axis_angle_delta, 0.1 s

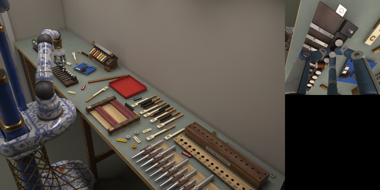R 363 510 68, 0 0 -100, 100 2 0, 12, tips 0 -15 146, 13 7 146, -12 7 146. Base. Camera -316 -1487 1153, 49 66 -57, 80 -60 -2

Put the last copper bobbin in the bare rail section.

position: -0.1 -0.1 -0.1; gripper: 0.0; thumb: 0.0 0.8 -0.4; index: -1.0 -0.6 -0.6; middle: 0.9 -0.6 -0.5
base: 0.0 0.0 0.0
